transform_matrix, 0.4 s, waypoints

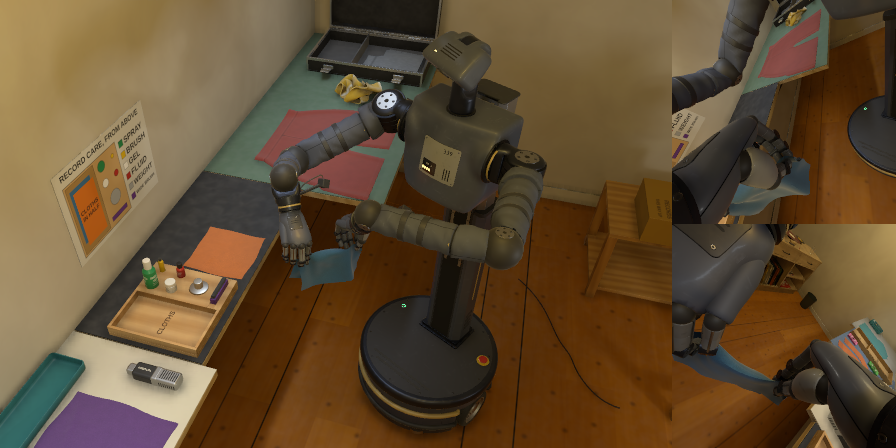R 565 -85 236, 0 1 -100, 46 89 1, 0, tips 15 41 126, 23 53 126, 4 53 127, -13 47 122, -28 49 109. L 426 -20 234, 1 -1 -100, 46 89 0, 0, tips 14 -44 121, 21 -57 125, 4 -57 124, -13 -53 122, -28 -55 109. Base. Camera 1337 784 1343, -55 -53 -65, -70 71 1
right matrix: -0.890 0.456 0.003 0.565 0.456 0.890 0.006 -0.085 0.000 0.007 -1.000 0.236; gripper: 0.000; thumb: 0.015 0.041 0.126; index: 0.023 0.053 0.126; middle: 0.004 0.053 0.127; ring: -0.013 0.047 0.122; little: -0.028 0.049 0.109
left matrix: -0.888 0.460 0.008 0.426 0.460 0.888 -0.006 -0.020 -0.010 -0.002 -1.000 0.234; gripper: 0.000; thumb: 0.014 -0.044 0.121; index: 0.021 -0.057 0.125; middle: 0.004 -0.057 0.124; ring: -0.013 -0.053 0.122; little: -0.028 -0.055 0.109
base: 0.000 0.000 0.000

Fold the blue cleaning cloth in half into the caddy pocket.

right matrix: -0.890 0.456 0.001 0.566 0.456 0.890 0.008 -0.086 0.003 0.007 -1.000 0.235; thumb: 0.017 0.066 0.117; index: 0.020 0.039 0.121; middle: 0.004 0.046 0.123
left matrix: -0.888 0.460 0.005 0.428 0.460 0.888 -0.005 -0.021 -0.007 -0.002 -1.000 0.233; thumb: 0.017 -0.052 0.119; index: 0.020 -0.049 0.122; middle: 0.004 -0.055 0.123; little: -0.028 -0.054 0.109
base: 0.053 -0.002 -0.079
